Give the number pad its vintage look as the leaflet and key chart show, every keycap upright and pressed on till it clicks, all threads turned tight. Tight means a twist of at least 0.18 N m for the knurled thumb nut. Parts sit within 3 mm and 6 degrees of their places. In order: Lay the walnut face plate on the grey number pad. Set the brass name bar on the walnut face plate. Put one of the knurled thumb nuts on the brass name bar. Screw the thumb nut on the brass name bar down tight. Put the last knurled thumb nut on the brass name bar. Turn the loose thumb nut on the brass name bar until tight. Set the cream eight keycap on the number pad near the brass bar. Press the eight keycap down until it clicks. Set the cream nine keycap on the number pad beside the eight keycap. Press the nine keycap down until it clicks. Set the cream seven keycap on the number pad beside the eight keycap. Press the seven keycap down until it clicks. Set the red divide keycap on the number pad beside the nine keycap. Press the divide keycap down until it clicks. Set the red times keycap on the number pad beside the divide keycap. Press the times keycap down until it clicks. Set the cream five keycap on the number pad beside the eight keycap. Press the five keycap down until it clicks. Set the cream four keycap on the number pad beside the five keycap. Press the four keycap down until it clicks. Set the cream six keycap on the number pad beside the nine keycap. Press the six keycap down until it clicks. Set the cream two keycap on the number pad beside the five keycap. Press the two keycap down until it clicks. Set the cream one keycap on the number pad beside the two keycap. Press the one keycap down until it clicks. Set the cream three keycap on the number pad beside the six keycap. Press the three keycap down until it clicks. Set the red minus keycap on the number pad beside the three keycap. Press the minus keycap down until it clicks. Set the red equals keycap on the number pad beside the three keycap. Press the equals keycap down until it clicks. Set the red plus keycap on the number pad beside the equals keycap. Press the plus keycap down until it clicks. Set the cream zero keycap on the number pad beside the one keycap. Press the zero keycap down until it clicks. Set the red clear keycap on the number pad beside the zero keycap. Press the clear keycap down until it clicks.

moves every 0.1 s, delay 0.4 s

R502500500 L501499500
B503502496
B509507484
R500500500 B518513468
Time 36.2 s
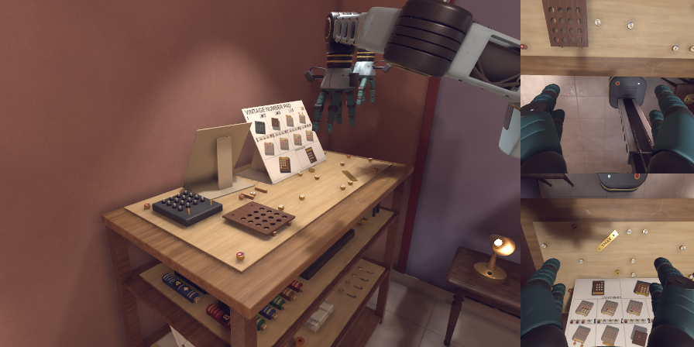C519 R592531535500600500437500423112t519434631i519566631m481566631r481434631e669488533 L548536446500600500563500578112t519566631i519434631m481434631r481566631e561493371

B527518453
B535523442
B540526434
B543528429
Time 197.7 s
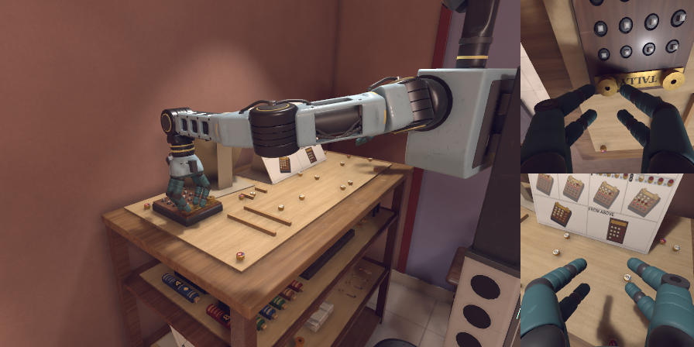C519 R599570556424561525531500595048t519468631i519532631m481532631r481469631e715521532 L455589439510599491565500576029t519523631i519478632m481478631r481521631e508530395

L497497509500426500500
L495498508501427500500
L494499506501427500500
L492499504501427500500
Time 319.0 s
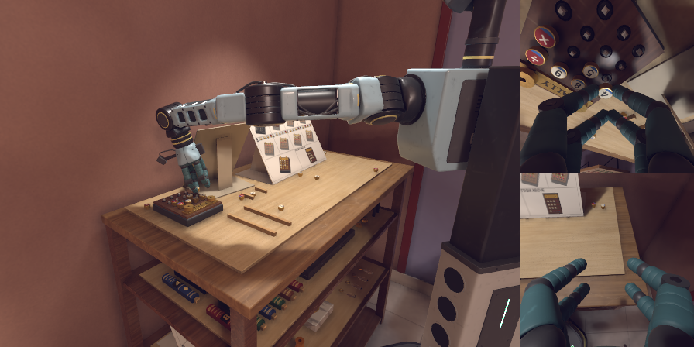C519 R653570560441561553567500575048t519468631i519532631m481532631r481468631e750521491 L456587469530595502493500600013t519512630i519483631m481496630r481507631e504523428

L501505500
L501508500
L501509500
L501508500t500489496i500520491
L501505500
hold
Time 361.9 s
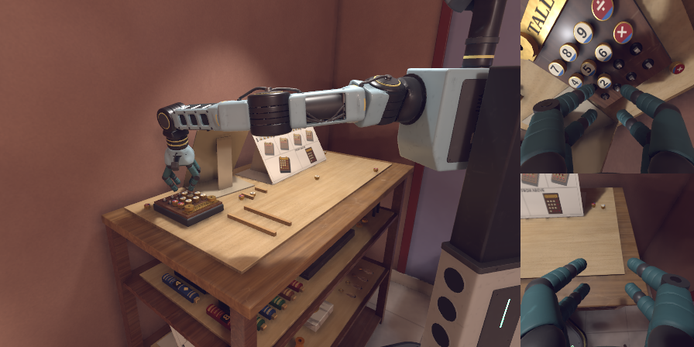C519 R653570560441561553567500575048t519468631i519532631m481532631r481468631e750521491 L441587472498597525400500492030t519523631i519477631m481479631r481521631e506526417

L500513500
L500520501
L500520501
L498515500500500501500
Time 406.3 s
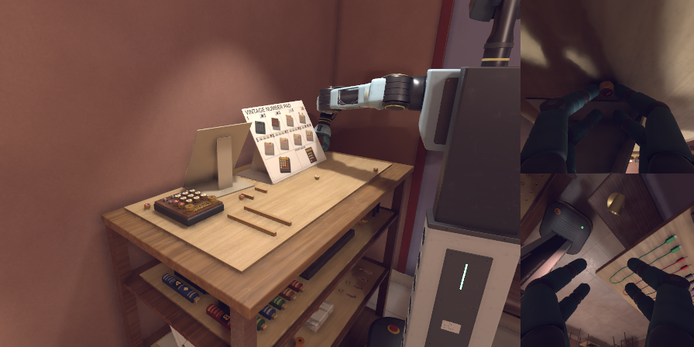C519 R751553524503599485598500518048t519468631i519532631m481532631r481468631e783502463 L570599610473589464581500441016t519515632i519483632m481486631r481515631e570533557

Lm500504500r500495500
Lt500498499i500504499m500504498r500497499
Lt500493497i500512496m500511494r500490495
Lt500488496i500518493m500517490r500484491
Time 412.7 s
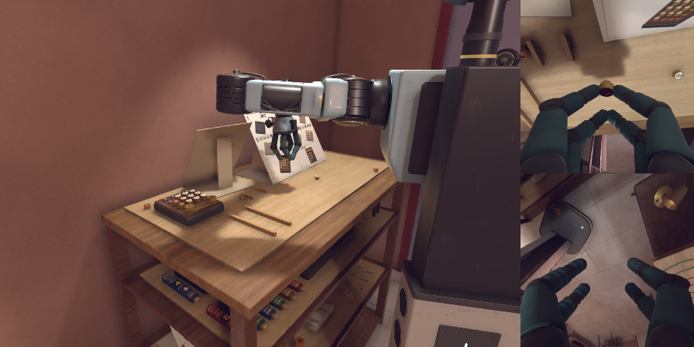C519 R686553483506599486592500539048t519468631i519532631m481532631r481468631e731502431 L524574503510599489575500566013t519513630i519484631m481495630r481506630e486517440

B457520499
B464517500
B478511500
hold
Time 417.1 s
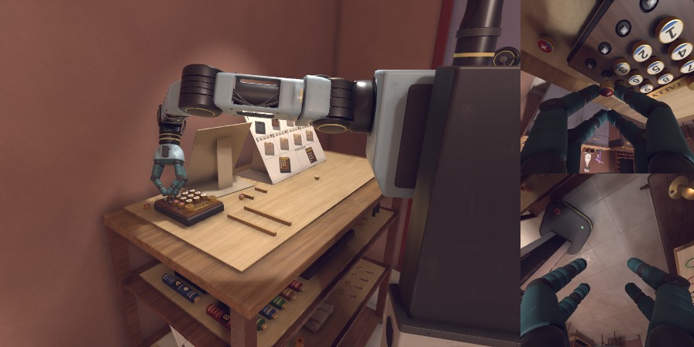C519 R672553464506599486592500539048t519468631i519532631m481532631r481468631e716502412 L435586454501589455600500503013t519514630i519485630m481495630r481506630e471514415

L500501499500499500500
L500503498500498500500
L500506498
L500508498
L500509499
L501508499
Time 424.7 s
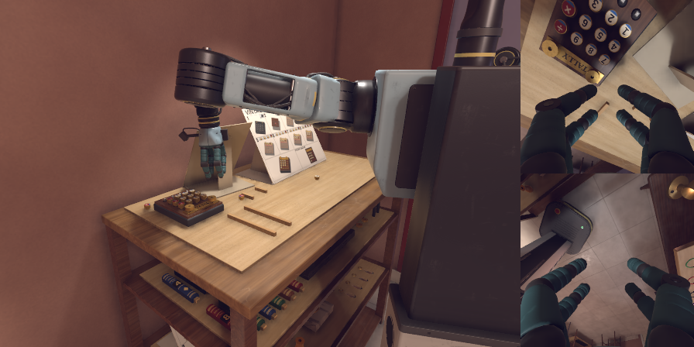C519 R672553464506599486592500539048t519468631i519532631m481532631r481468631e716502412 L470575467509600500497500600024t519520631i519480631m481480631r481520631e475507392

L524528524508456486500
L518523517506468489500
L510515509504481493500
L505508504
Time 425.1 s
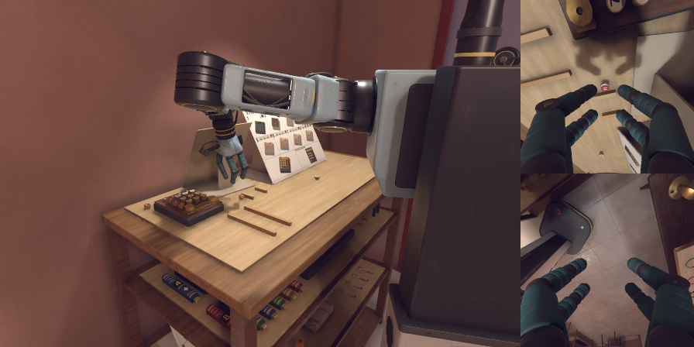C519 R672553464506599486592500539048t519468631i519532631m481532631r481468631e716502412 L482584479514597520434494575024t519520631i519480631m481480631r481520631e475509394

hold
hold
hold
L501508499
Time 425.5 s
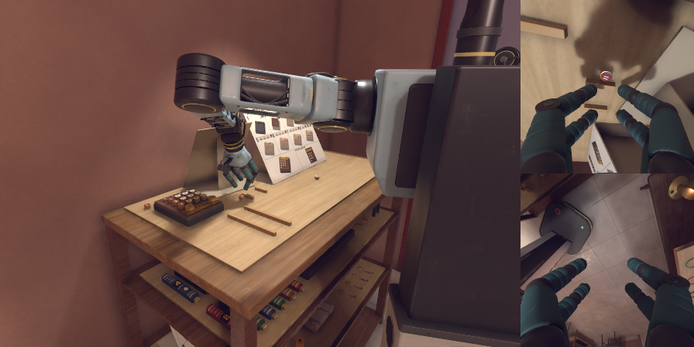C519 R672553464506599486592500539048t519468631i519532631m481532631r481468631e716501412 L487591485516594531412500547024t519520631i519480631m481480631r481520631e473510397

L502517499
L502522498
L501521499500501500500
L500514498
hold
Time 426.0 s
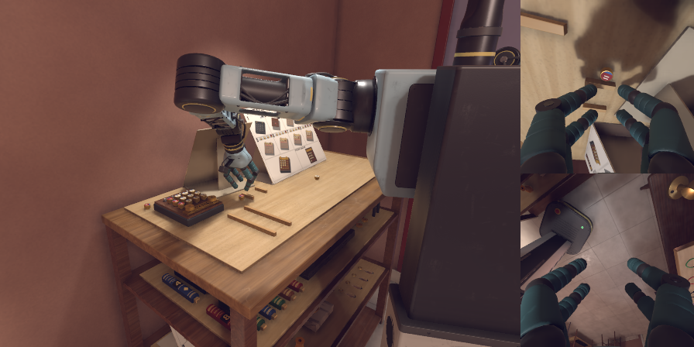C519 R672553464506599486592500539048t519468631i519532631m481532631r481468631e716501412 L487592485516594531411500546024t519520631i519480631m481480631r481520631e473510397

hold
hold
hold
hold
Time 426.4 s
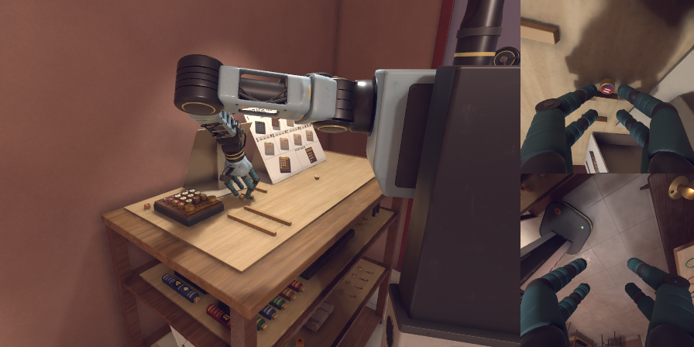C519 R672553464506599486592500539048t519468631i519532631m481532631r481468631e716501412 L488598485517594531411500547024t519520631i519480631m481480631r481520631e473511400

hold
L501499500
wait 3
L500498498t500496500i500505500m500504500r500495500
hold
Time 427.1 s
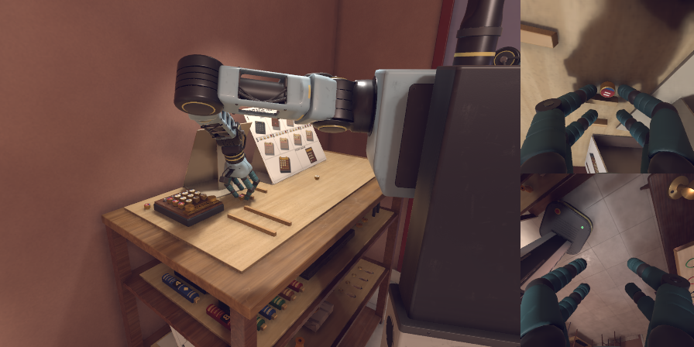C519 R672553464506599486592500539048t519468631i519532631m481532631r481468631e716501412 L488599485517594531412500547024t519520631i519480631m481480631r481520631e473511401

Lt500496500i500505500
L500500499t500496500i500505500m500504500r500495500
Lt500501500i500501500m500504500r500495500
Lt500501500r500495500
Li500500499m500504500r500495500
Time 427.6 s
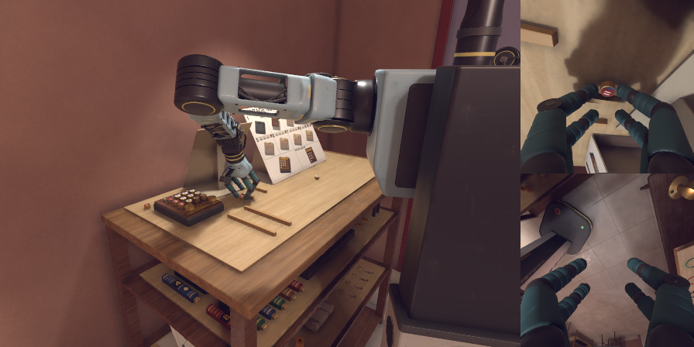C519 R672553464506599486592500539048t519468631i519532631m481532631r481468631e716501412 L488599485516594531412500547019t519518631i519483631m481482631r481517631e473511400

Lm500504500r500495500
Lr500495500
Lm500504500r500495500
Lm500504500r500496500
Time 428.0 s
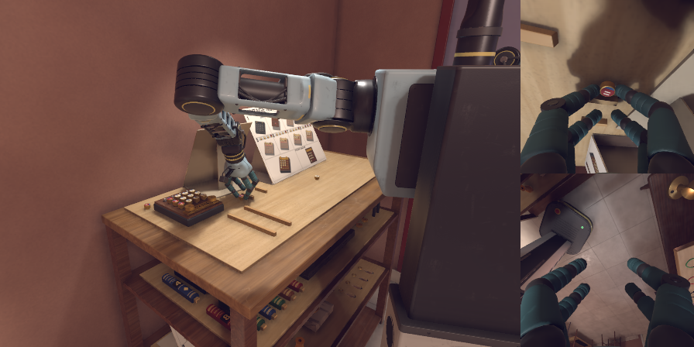C519 R672553464506599486592500539048t519468631i519532631m481532631r481468631e716501412 L488599485517594531412500547017t519517631i519484632m481486631r481512631e473511400

hold
Lm500504500
Lm500503500
Lt500495498i500507498m500507497r500491496
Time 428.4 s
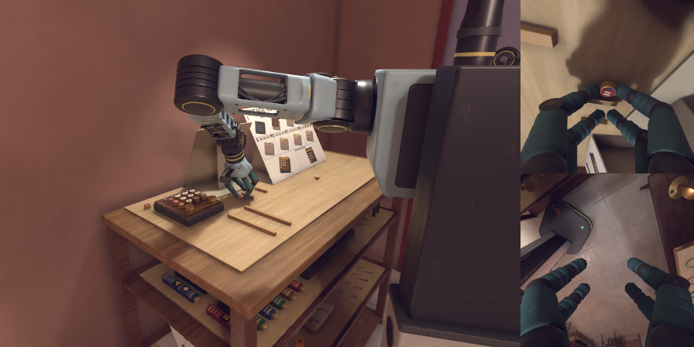C519 R672553464506599486592500539048t519468631i519532631m481532631r481468631e716501412 L487599485517594531412500547018t519518631i519483631m481490631r481507631e473511401

Lt500490497i500515495m500514493r500484492
Lt500487495i500519492m500519490r500479489
Lm500518490r500481489
Li500518492r500481489
hold
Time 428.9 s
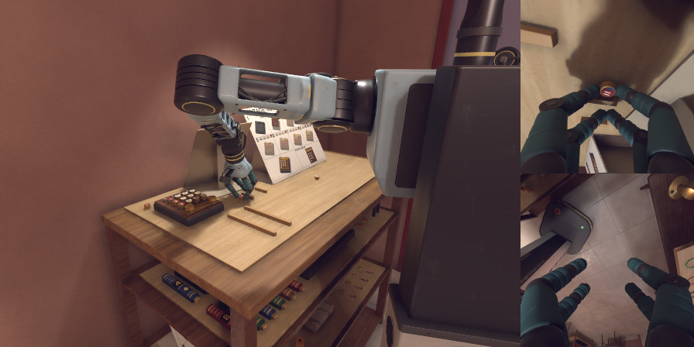C519 R672553464506599486592500539048t519468631i519532631m481532631r481468631e716501412 L488599485517594531412500547017t519517631i519484631m481492631r481506632e473511401

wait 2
L501498499
L501495499
L499490496500502501500
L495483492499507502500
L486474484497517505500e505497483
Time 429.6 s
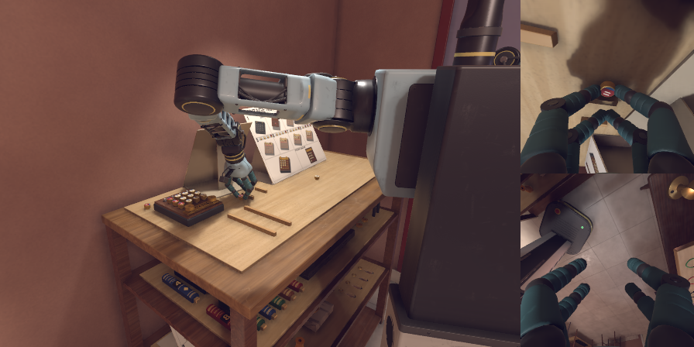C519 R672553464506599486592500539048t519468631i519532631m481532631r481468631e716501412 L487599485517594531412500547013t519515630i519486630m481493631r481504631e473511401

L475464475495530508500e506499479
L466458465493542509500
L460456458492550509500
L454461455492555506500
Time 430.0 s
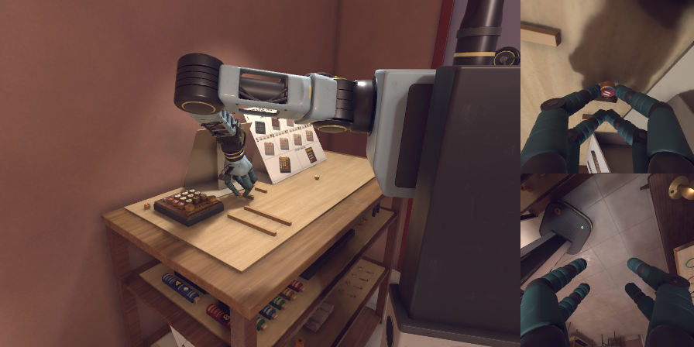C519 R672553464506599486592500539048t519468631i519532631m481532631r481468631e716501412 L487596484516594530413499549013t519515630i519486630m481493631r481504631e473510399

L448469455493557501500e502501494
L440480465494555496500e495507511
L431492480496550492500e487515534
L428505496498542489500
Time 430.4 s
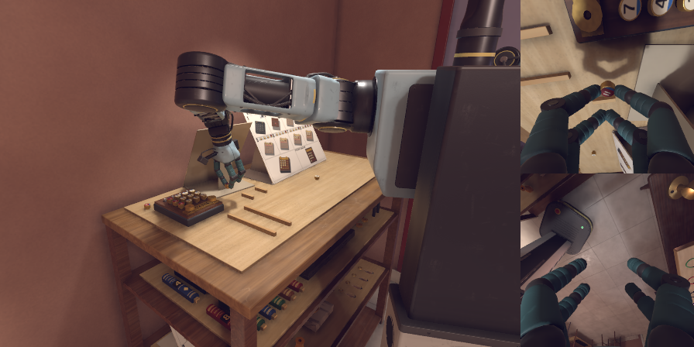C519 R672552464506599486592500539048t519468631i519532631m481532631r481468631e716502412 L477584474517597518439496579013t519515630i519486630m481493631r481504631e475509392

L432517507500533489500
L446523510501524491500
L465526508501515495500
L482521503500508498500
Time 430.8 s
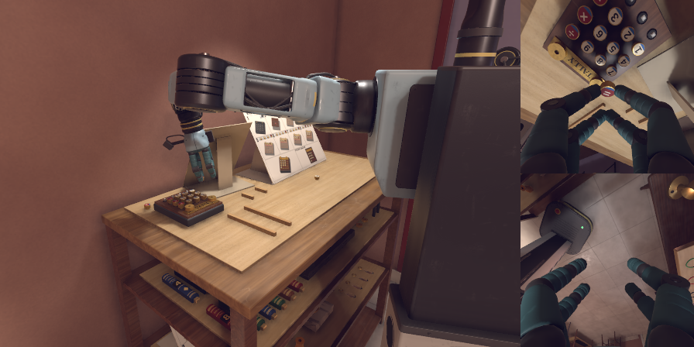C519 R672553464506599486592500539048t519468631i519532631m481532631r481468631e716502412 L459576462523597499495502600013t519515630i519486630m481493631r481504631e474510393

L493513500
hold
hold
hold
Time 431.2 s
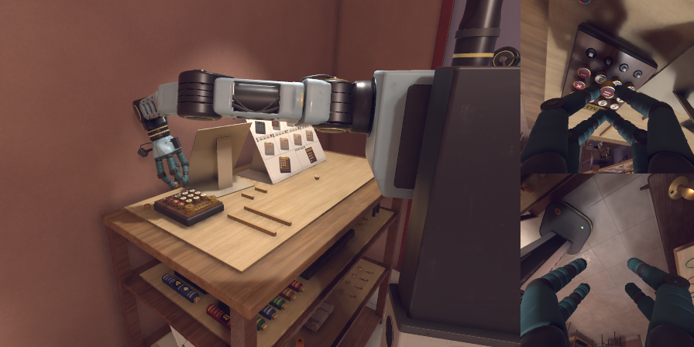C519 R671553465506599486592500539048t519468631i519532631m481532631r481468631e716502412 L439583465534594491527500596013t519515630i519486630m481493631r481504631e471517413

hold
L500501500501498501500
L501504501501497500500
L501507500
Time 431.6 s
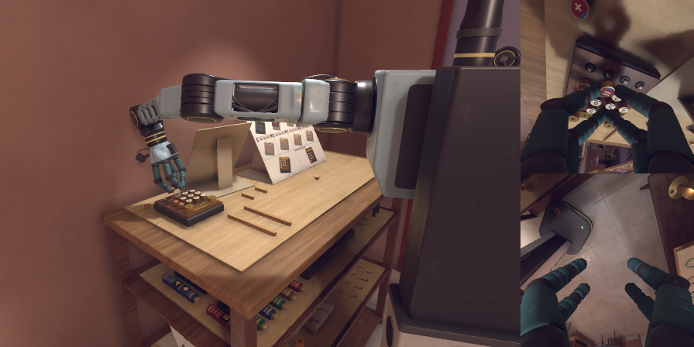C519 R672552464506599486592500539048t519468631i519532631m481532631r481468631e716502412 L438586465534594490529500596013t519515630i519486630m481493631r481504631e471518417

L501509500
L500510499
L500509499
hold
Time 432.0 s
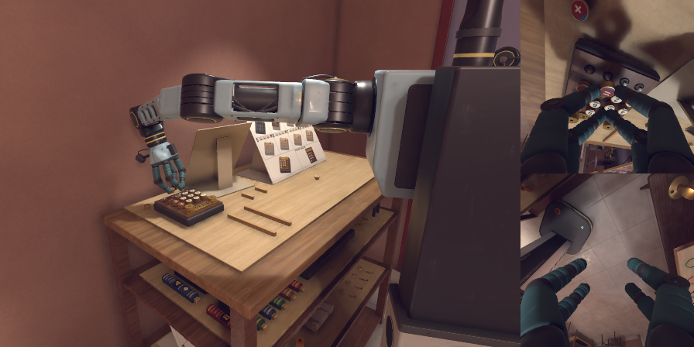C519 R672553464506599486592500539048t519468631i519532631m481532631r481468631e716502412 L437587465533594490528500596013t519515630i519486630m481493631r481504631e471518416

L501502499500500501500
hold
hold
hold
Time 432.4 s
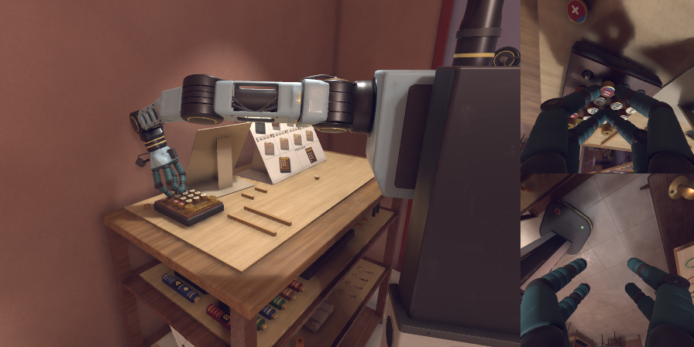C519 R672553464506599486592500539048t519468631i519532631m481532631r481468631e716502412 L437590466534594491527500596013t519515630i519486630m481493631r481504631e471519418

Lt500492497i500514494m500514493r500486492
L501499499t500497499i500505498m500505498r500495498
L501498499t500501500i500499500m500499500r500501500
Lt500503500i500497500m500497500r500503500
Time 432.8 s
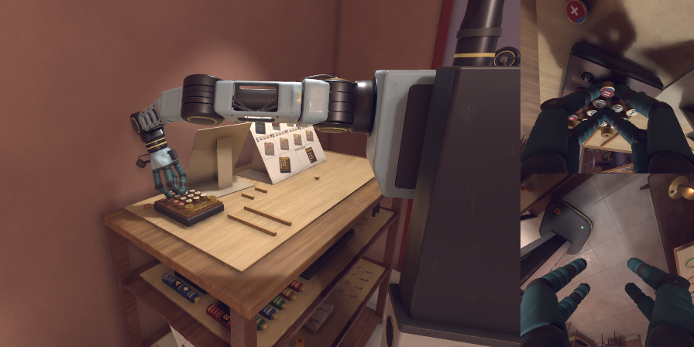C519 R672553464506599486592500539048t519468631i519532631m481532631r481468631e716502412 L437591466533594491527500596013t519515630i519486630m481493631r481504631e471519418

L501496499t500505500i500495500m500495500r500505500
L501493499t500509500i500491500m500487500r500516500
L501489500t500507501i500494500r500515500
L502487502t500501501i500498500
